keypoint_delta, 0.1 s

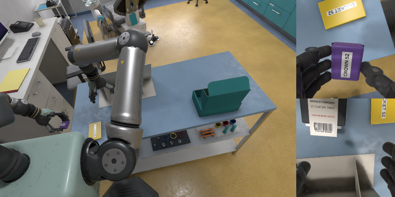R -344 679 578, 0 100 -1, -98 0 -17, 109, tips 0 -64 145, 23 62 147, 0 62 147, -23 62 147. L -604 760 454, 38 92 6, -18 14 -97, 41, tips 0 30 145, 23 -28 146, 0 -28 147, -23 -28 147. Base. Camera 893, -10 78 61, 99 13 0

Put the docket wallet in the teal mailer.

R479517479504501500495501499t500500500i500500500m500500500r500501500 L496498494509495511505499483t500491498i500506499m500505499r500505499 B500500500
